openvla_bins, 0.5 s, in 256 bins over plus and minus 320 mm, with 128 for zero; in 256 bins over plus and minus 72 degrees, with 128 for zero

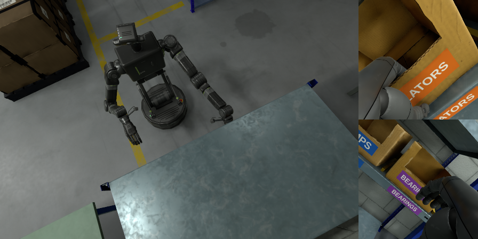R -285 132 1297, 30 72 63, 41 50 -77, 72, tips 15 3 125, 21 90 126, 4 90 125, -13 91 122, -28 93 108. L 350 136 1300, 18 51 84, -27 -80 54, 7, tips 15 -31 124, 20 -55 125, 6 -53 124, -12 -51 121, -28 -51 108. Base. Camera 2123, -12 -33 -94

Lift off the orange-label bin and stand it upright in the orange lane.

128 128 128 128 128 128 193 128 128 128 128 128 128 128 128 128 128 128 128 128 128 128 126 121 109 122 130 128 169 128 139 128 128 116 128 127 116 128 128 115 128 128 115 129 128 128 128
